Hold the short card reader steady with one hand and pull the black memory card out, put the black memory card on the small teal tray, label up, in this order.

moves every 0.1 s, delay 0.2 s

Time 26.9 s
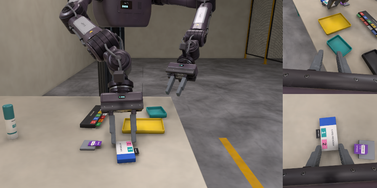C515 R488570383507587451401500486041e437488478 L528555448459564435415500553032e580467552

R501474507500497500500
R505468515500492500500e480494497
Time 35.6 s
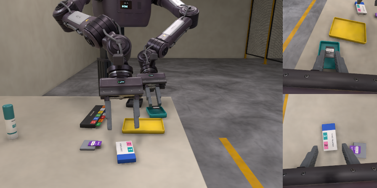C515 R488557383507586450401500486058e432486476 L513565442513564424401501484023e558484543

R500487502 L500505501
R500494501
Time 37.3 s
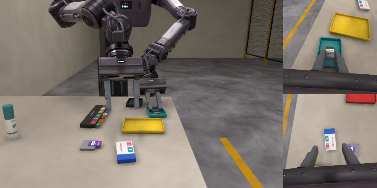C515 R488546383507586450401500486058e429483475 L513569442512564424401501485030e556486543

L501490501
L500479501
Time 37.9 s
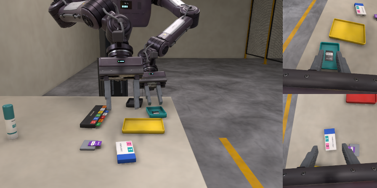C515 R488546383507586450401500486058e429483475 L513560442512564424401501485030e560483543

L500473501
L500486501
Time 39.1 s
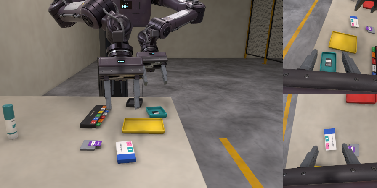C515 R488546383507586450401500486058e429483475 L513544442512564424401501485060e565478544

hold
hold
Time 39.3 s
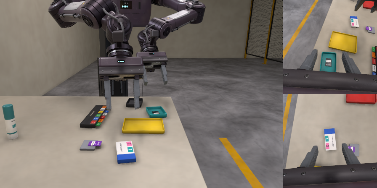C515 R488546383507586450401500486058e429483475 L513544442512564424401501485060e565478544

done
